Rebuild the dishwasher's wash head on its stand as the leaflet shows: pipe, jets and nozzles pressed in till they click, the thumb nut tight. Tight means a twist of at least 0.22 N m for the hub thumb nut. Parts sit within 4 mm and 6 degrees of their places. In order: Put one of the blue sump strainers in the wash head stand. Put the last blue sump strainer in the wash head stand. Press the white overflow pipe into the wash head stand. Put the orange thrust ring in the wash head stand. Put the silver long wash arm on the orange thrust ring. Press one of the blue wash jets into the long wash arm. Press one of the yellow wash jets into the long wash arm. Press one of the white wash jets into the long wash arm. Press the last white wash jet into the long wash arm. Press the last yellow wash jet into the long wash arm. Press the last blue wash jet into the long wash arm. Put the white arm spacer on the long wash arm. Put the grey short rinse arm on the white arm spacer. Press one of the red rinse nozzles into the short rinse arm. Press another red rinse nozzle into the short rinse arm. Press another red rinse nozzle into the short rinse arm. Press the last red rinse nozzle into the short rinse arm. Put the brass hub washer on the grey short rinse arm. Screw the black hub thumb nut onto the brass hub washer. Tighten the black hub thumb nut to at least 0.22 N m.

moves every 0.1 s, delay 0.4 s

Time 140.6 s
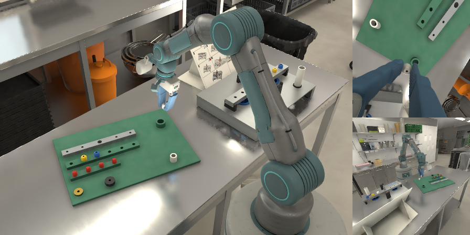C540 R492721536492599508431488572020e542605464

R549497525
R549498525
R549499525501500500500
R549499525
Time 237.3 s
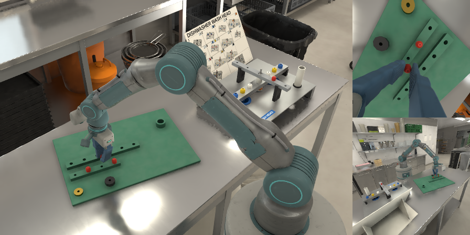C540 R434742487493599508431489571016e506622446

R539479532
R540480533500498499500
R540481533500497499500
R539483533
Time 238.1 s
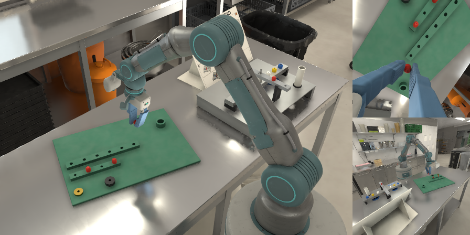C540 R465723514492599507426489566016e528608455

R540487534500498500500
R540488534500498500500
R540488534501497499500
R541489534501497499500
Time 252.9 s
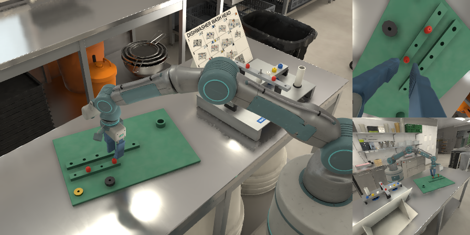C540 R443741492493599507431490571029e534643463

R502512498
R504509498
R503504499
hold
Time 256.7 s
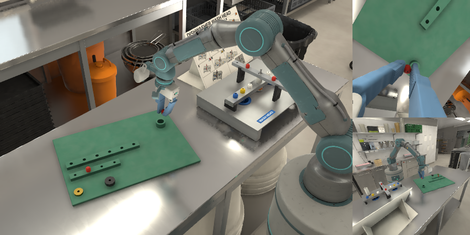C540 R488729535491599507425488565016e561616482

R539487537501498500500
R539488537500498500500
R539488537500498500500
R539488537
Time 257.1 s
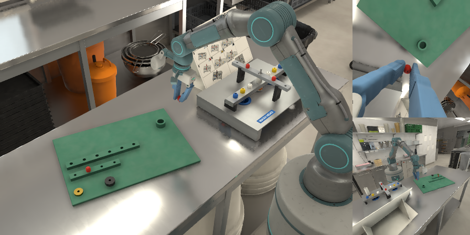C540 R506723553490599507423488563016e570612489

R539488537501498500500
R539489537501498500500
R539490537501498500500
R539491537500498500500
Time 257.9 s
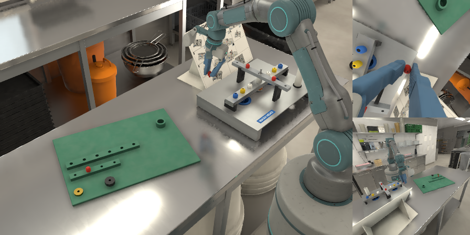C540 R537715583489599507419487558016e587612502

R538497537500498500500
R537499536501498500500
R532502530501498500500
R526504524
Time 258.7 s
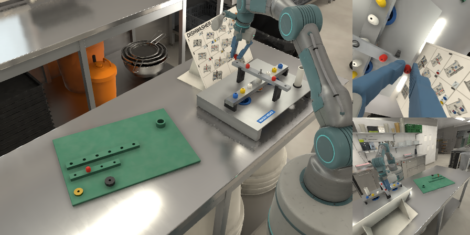C540 R570712615488599506416487553016e601626520

hold
hold
hold
hold
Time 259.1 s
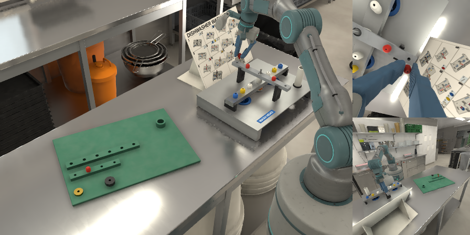C540 R574714619489599507416487553016e603631524

R499499498
R498500497
hold
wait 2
R496500493
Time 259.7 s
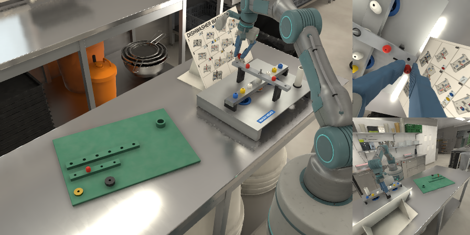C540 R574714619489599507416487553016e603631523

R493502489
R494503491
R498503496
R500504498
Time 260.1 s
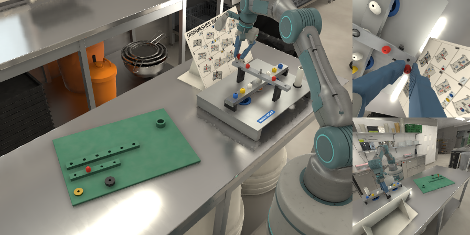C540 R573714619489599507416487553016e603630523

R500504498
R500502498
R500501499501498500500
R500502498500491500500
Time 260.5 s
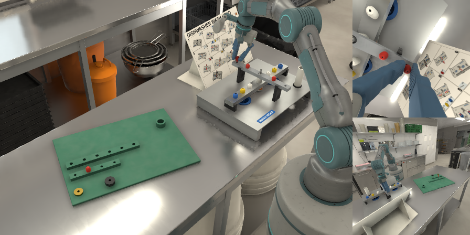C540 R571716616489599507416487553016e602628522

R499502497500484500500
R499502497500481500500
R499501497500480501500
R500501497500480501500
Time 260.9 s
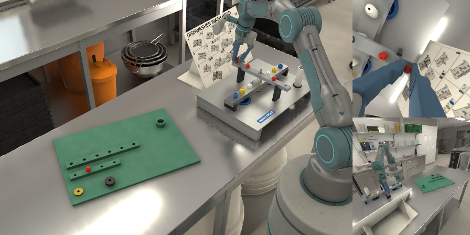C540 R572718616489599507415487552016e602629522

R500502497500480500500
R500502497500480500500
R500502497500480500500
R500502497500480500500
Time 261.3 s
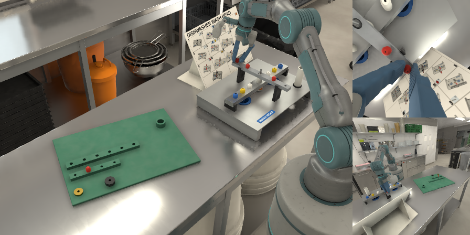C540 R571718615487599504405487528016e602630523

R500503497500480500500
R500503497500480500500
R500503497500480501500
R500504497500480500500
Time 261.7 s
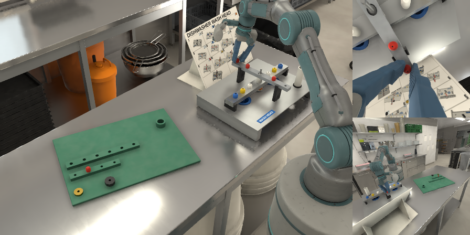C540 R571718615487599500401487496016e602632524

R500504498500480500500
R500504498500480500500
R501504497500480500500
R501503497500480500500
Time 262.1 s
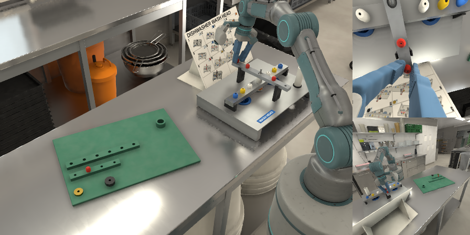C540 R572719614487599496406486468016e602635526

R501502497499482500500
R501501498499488500500
R500500498
hold
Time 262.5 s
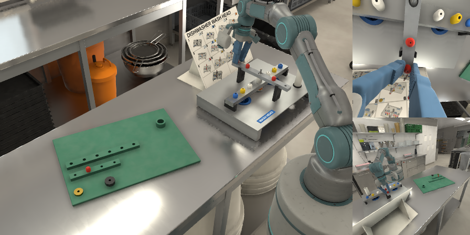C540 R572720613489599493420487442016e602638527

hold
R500498498
R500497498
R500496499
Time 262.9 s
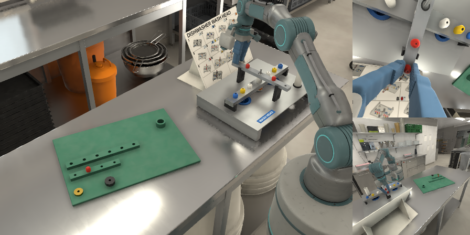C540 R572720613490599490429486431016e601640528

hold
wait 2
R499499498
R499500498501500500514
R499500498501500500513
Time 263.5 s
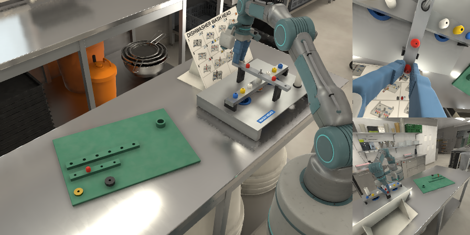C540 R572719613490599490429486431016e601640528

hold
hold
R501498498
R500489497
R498480496
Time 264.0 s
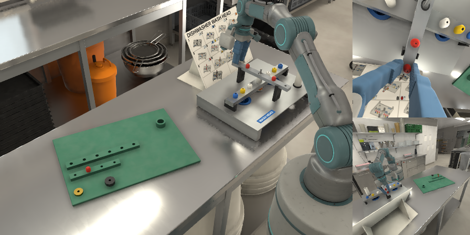C540 R572719613490599491429487431020e601639528

R492475492500502500500
R486475486500505500500
R475479477500509500500
R465486468500512500500
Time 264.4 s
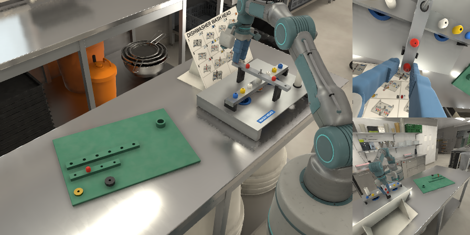C540 R572718613490599491429487431029e601639527

R458493463500514500500
R457497462500514500500
R457501462500515500500
R457503463500515500500
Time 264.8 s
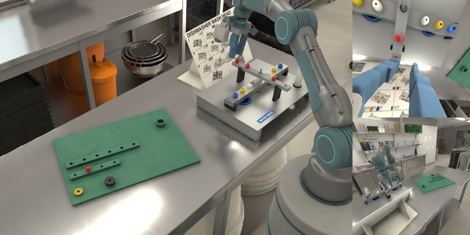C540 R564708606489599492422487439029e599631523

R458504462500515500500
R458505462500515500500
R458507463500514500500
R458508463500514500500
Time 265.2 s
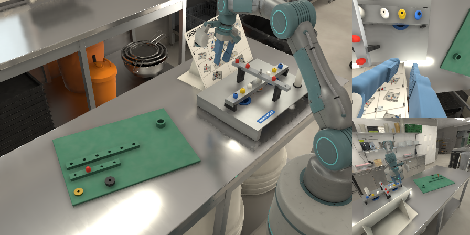C540 R546708591488599495410487457029e592620512

R459509463500515500500
R459508463500515500500
R459508464500514500500
R459510464500514501500
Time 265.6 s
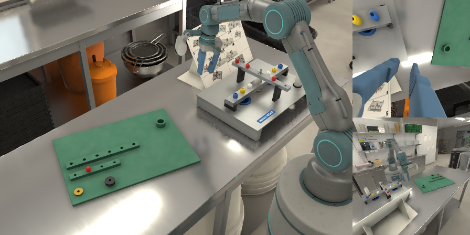C540 R527711576488599497403488478029e584615503

R459511464500515501500
R460510463500515500500
R460510463500514500500
R460511464500514501500
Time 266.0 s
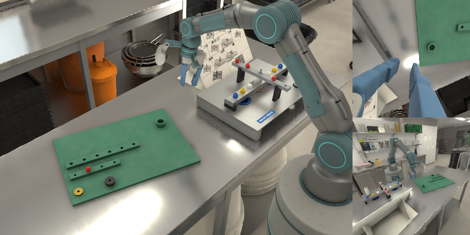C540 R509715560489599500401489499029e575614495

R460511464500515501500
R460511464500515500500
R460511464500514500500
R460512464500514500500
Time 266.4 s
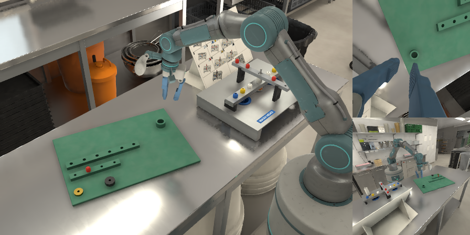C540 R491721545489599502403489521029e565616489

R460512464500514501500
R460512464500515501500
R460512464500515501500
R461511465501514500500
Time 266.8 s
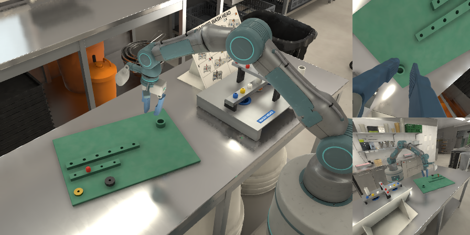C540 R473726530491599504410490542029e555622482

R466510469500512500500
R472508474500510501500
R481505482500507501500
R489502488500504501500
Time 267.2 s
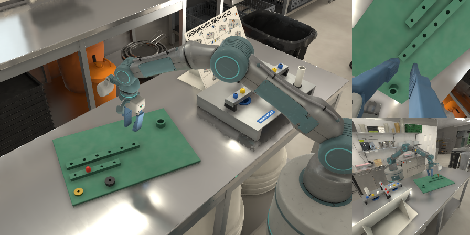C540 R455732515492599506421490561029e543633475

R496500495500502501500
hold
hold
hold
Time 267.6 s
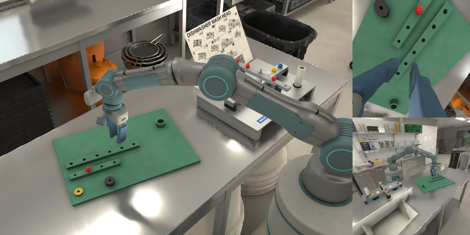C540 R443735505493599508430490571029e535645470

hold
hold
R503497500
R504497500
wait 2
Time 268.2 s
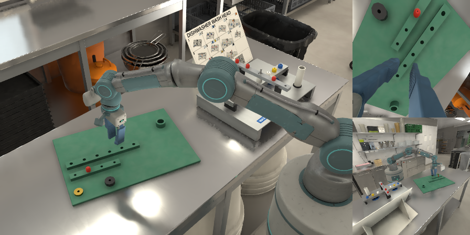C540 R442736504493599508431489572029e534646469

hold
B499503500
B495512500
B490526500
B485539500
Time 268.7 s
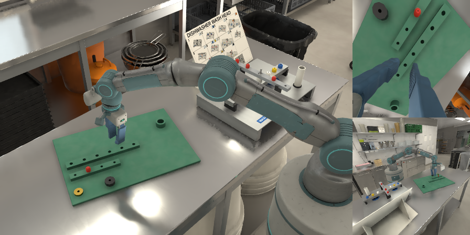C540 R443735505493599508431489571029e534645469

B481548499
B480550499
B482545500
B486535500
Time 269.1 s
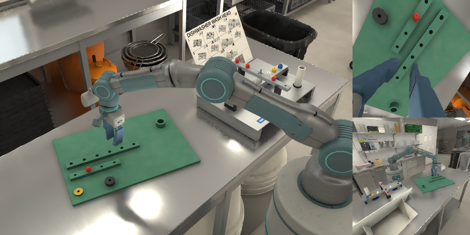C540 R441735503492599507431489572029e530646465

B492521500
hold
hold
hold
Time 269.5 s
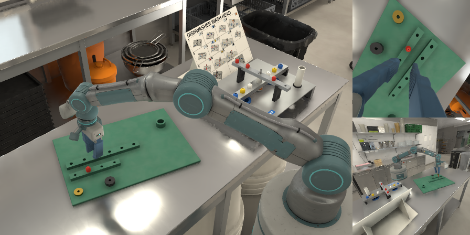C540 R425736486493599508431489572029e516645450

hold
hold
R501499499
hold
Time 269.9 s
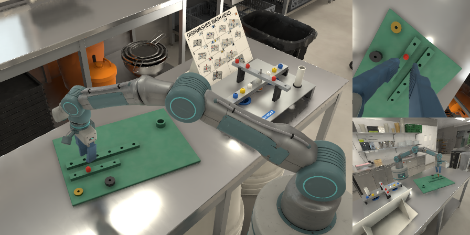C540 R421735482493599508431489572029e512645446

hold
hold
R502506499
R503513499
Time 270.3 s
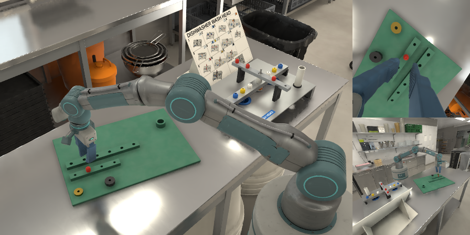C540 R420736481493599508431489572029e512645446

R503514499
R502509499
R502504499
hold
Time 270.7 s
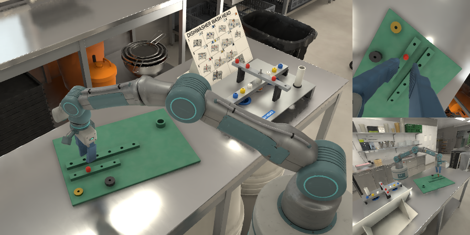C540 R420737481493599508431489572029e512646446

hold
R499507497
R497515495
R498519495
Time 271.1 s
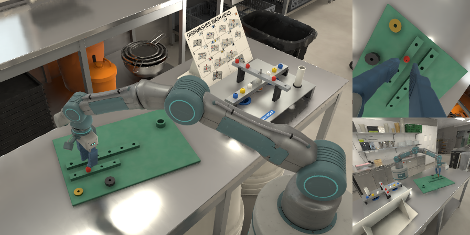C540 R421742481493599508431489572029e511648446

R500516497
R502513498
R503509498
R503504498
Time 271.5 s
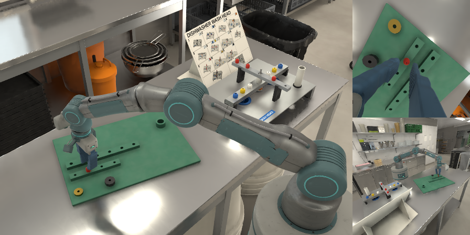C540 R420745480493599508431490572029e510650446

hold
hold
R502498499500500500471
hold
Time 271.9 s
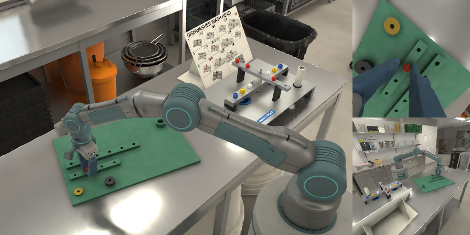C540 R419751480493599508431489572029e509654446

hold
hold
hold
hold
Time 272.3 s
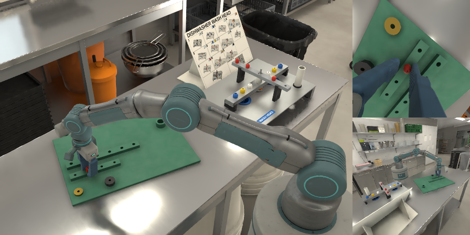C540 R420752479493599508431490572028e509653446

R502497500
R502493500
R502488500
R501485499
R501486499
R502491499
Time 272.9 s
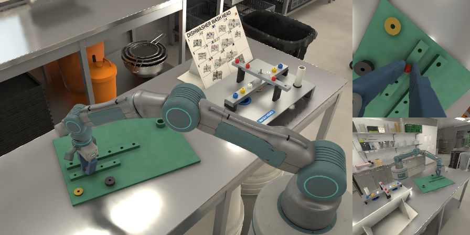C540 R420752479493599508431490572016e509653446

R502496500
hold
hold
R502498499
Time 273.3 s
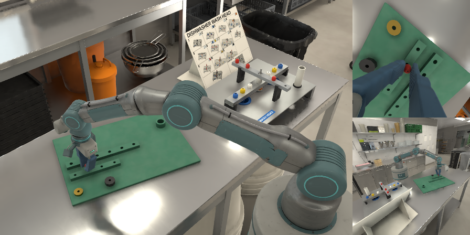C540 R419747479493599508431489572016e509651445

hold
hold
R503498499
hold
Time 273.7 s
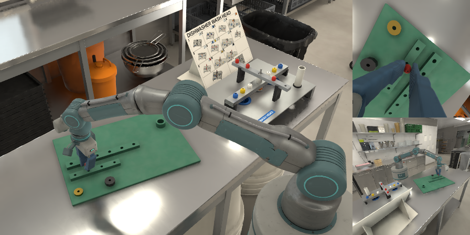C540 R419747479493599508431490572016e510651445

R502498499
hold
hold
R512495504
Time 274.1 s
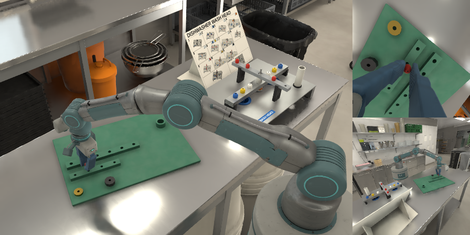C540 R420747479493599508431490572016e510650445

R523492509
R534487515500499501500
R542486518500498500500
R547484521
R549484522499499499500
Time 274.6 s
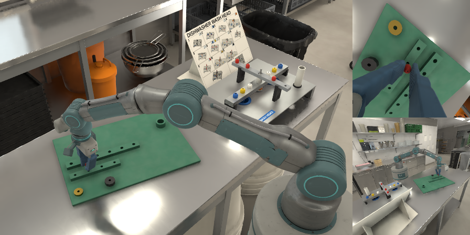C540 R421746480493599508431490572016e511648446

R550485522500498499500
R550485522500498499500
R549485522500498499500
R549485522
